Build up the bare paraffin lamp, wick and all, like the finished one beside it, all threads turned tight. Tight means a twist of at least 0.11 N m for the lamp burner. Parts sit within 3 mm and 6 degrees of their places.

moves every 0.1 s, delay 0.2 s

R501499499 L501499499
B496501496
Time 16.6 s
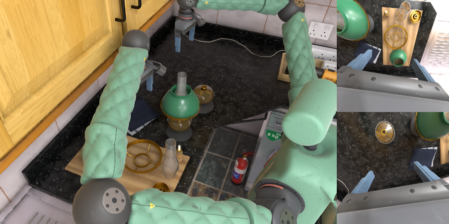C543 R523672546500600500446500416110e645639571 L479669449500600500446500416110e473636325

B486503486
B473506474
R505495496 B460509461
B451511452
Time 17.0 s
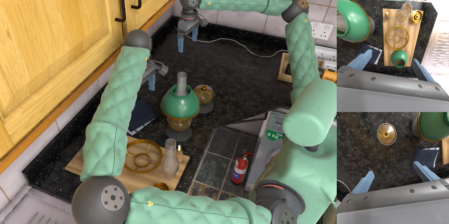C543 R529673547501600500444500417110e650639569 L482670451501600499443500418110e473636326

L503497497 B445513445
B441514442
B439515440
B445513445
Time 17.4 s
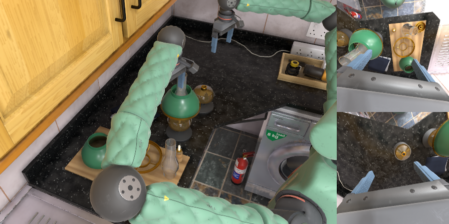C543 R564671543500600500434500425110e688638549 L506668454500600500434500425110e479635332

B451511451
B460509461
B472506473
B486503486
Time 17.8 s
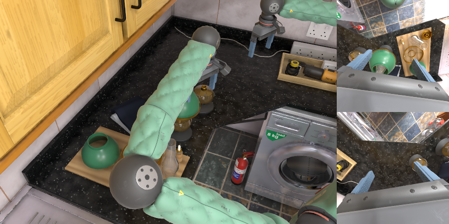C543 R609672533500600500421500438110e728639520 L535669456500600500421500438110e487636340

hold
hold
hold
hold
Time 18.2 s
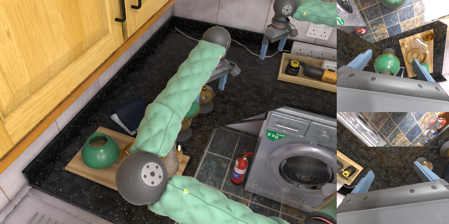C543 R617673530500600500419500441110e740639509 L541670456500600499419500441110e490636343

R503496495 L503496495
R501496497 L501497497
R499494500e492495503 L499494500e499497507
R499488500e493489503 L499489500e499490506
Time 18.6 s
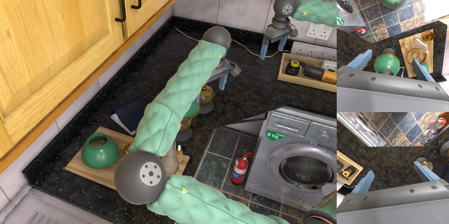C543 R617672530500600500419500441110e741639509 L542669456500600500419500441110e490636342

R500482499e494484503 L500483499e499485505
R501477498e494481503 L501478498e499482505
R501473497e493478502 L501472498e500480506
R500472498e492478502 L500472498e500480506
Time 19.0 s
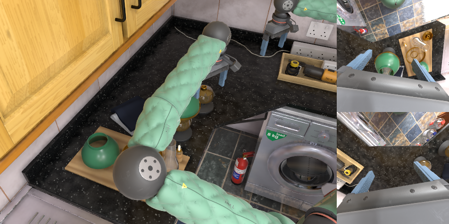C543 R617667530500600500419500441110e740634509 L541664456500600499419500441110e490632342

R500476499e492481503 L500477498e499482506
R499479499e493481503 L499479499e499482506
R500479499e493481503 L500479499e499482506
R500479498e494481503 L500479498e499482506
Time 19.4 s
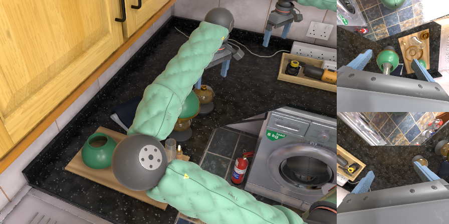C543 R617656530500600500419500441110e740625509 L541653456500600500419500441110e490622342

R501478498e494480503 L501478498e499481506
R501478498e493480503 L500478498e499481506
R500476498e493479503 L500477498e500480506
R500478498e493480503 L500479498e499481506
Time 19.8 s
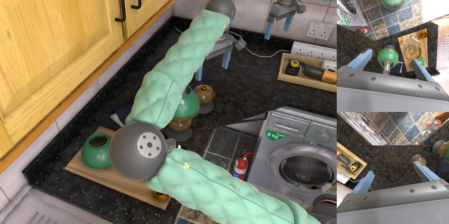C543 R617647530500600500419500441110e740616509 L541644456500600499419500441110e490613342

R500478498e493479503 L500478499e499481506
R500477499e493479503 L500477499e499481507
R500476499e493479503 L500477498e499480506
R500477498e493479503 L501478498e499481506
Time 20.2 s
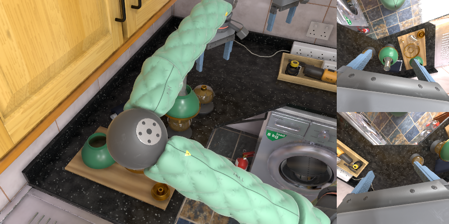C543 R617638530500600500419500441110e740607509 L541635456500600499419500441110e490604342

R500477498e493479503 L500477498e499480506
R500477498e493479503 L500477498e500480506
R500477498e493479503 L500476498e500480506
R500478498e493480503 L500479498e499482507
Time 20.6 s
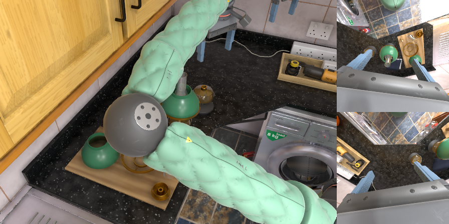C543 R617630530500600500419500441110e740597509 L541627456500600499419500441110e490594342

R500483498e494482504 L500483499e498484507
R500488498e494486504 L500488499e498487506
R500493499
hold
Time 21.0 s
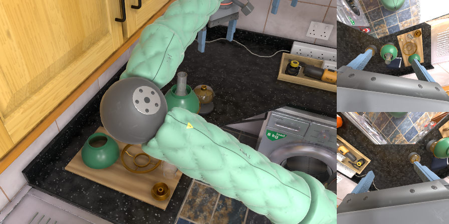C543 R617621530500600500419500441110e740588509 L541618456500600500419500441110e490586342

L500498498
R500497498
hold
L501498498500500500460
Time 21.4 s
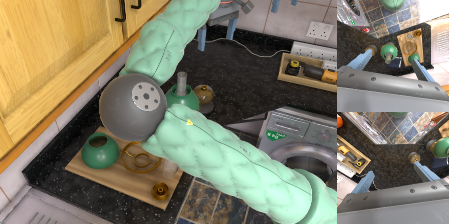C543 R617620530500600500419500441110e740586509 L541617456500600499419500441110e490584342

L499507497500503500460
L495519496500507500460
L492529495500511500460e488520502
L490534495500515500462e487522501
L490539494500517500500e486525500
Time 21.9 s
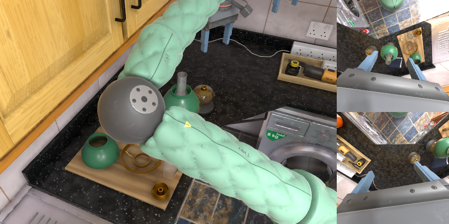C543 R617620530500600500419500441110e740586509 L540621456500600499416499445070e488586342

L489545493501515500500e485529499
L489547492500511500500e485529498
L488548492500508500500e486528498
L488551493500506500500e487528498
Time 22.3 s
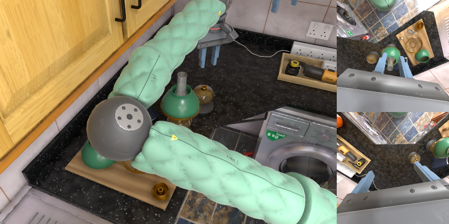C543 R617620530500600500419500441110e740586509 L536639454500600500406500466032e482596340

L488551494500505500500e488528498
L489550494500505500500e489527498
L488549493500504500500e490526498
L489550493500503500500e491526499
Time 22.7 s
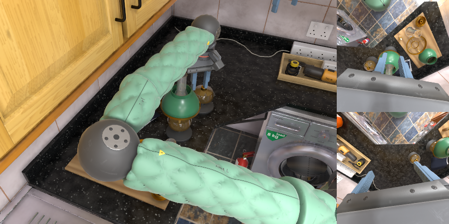C543 R617620530500600500419500441110e740586509 L530661451500600500403500475032e477607337

L489550493500503500500e491526498
L489549493501503500500e493525500
L489550494501503500500e493525500
L489549494500503500500e494524502
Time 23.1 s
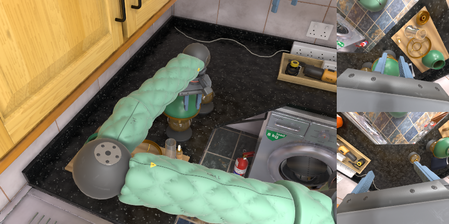C543 R617620530500600500419500441110e740586509 L525683449500600499402500481032e473618334

L489550494500503500500e494524502
L489548494500503500500e495523503
L490547494500503500500e495523503
L493539495500503500500e497519507
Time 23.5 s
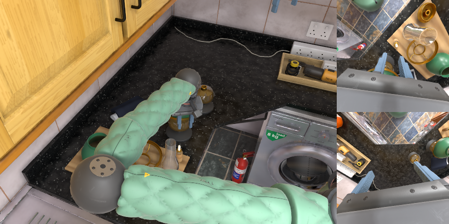C543 R617620530500600500419500441110e740586509 L521703447500600500401500485032e471628332

L497529497
L500515499501501501500
L501505499
L501499500500500500500
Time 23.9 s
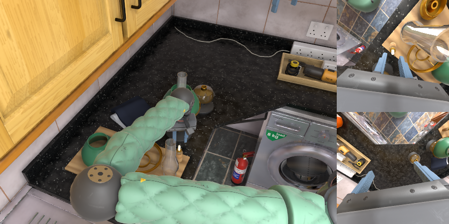C543 R616620530500600500419500441110e740586509 L517723445501600499401501489032e469636332

hold
hold
L501506500
L501516501
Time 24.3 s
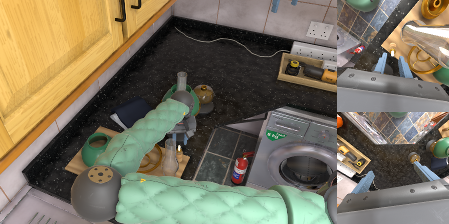C543 R617620530500600500419500441110e740586509 L517725445500600500401500490032e469636332

L501522501
L501521500
L501513499e500505510
L501504499
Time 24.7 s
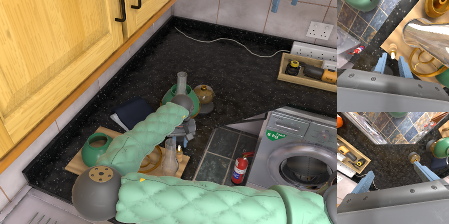C543 R617620530500600500419500441110e740586509 L517731446500600500401500490032e469639334

hold
L501499499500500500476
L501499499
hold
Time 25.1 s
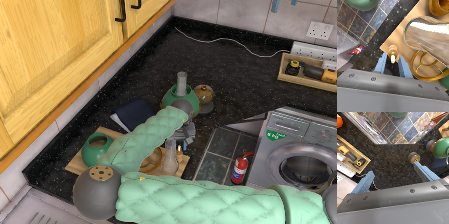C543 R617620530500600500419500441110e740586509 L517735446500600500401500490032e469640335

hold
hold
hold
L501498499500500500497
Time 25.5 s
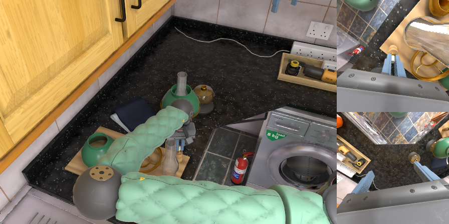C543 R617620530500600500419500441110e740586509 L517735446500600500401500490009e469640335

hold
L500489499
L500477499
L501469500
L502466499e502488501
L505464501e502485502
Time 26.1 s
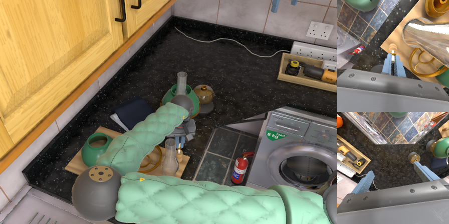C543 R617620530500600500419500441110e740586509 L517729446500600500401500490009e469639334

L509465504e503484509
L516462509
L523455513
L527454517
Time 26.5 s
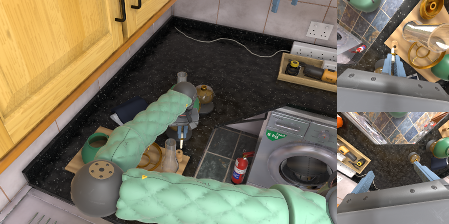C543 R617620530500600500419500441110e740586509 L519714447500600500401500489009e470632333

L528453520e508476531
L529456524e510475536
L528460528e512477540
L527467534e513481545
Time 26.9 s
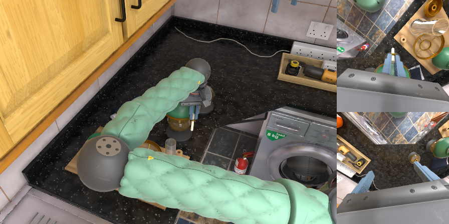C543 R617620530500600500419500441110e740586509 L530695455500600500401500489009e473623342

L525472541e515484550
L522481546e517490554
L518488549e518495554
L514495551e519500554
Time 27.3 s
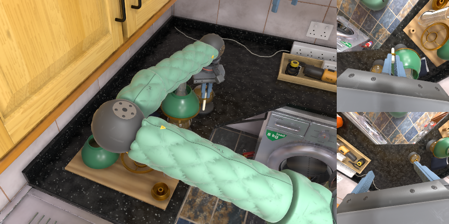C543 R617620530500600500419500441110e740586509 L542682472500600499401500490009e479613359

L512500553e520504555
L508504553e520508552
L506505553e522511552
L504508552e523514550
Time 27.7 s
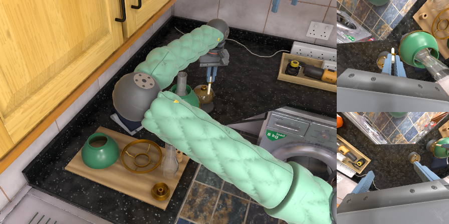C543 R617620530500600500419500441110e740586509 L548681495501600499401500490009e487610381

L502510553e525515550
L500514552
L500517549
L499524541
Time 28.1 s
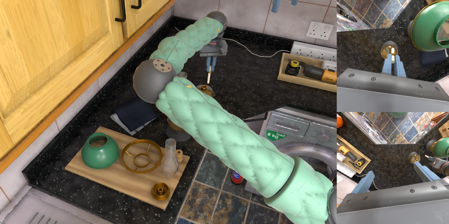C543 R617620530500600500419500441110e740586509 L550685518501600499401501490009e497614401

L498529529
L498530514
L499527503
L498517498
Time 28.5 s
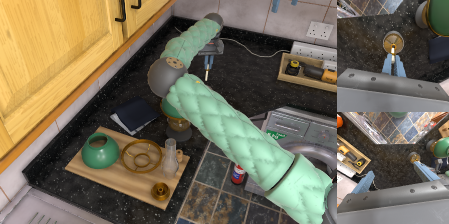C543 R617620531500600500419500441110e740586509 L551696535501600499401501490009e505622416

L499506497501500501500e504508507
Le505504507
hold
L500499499
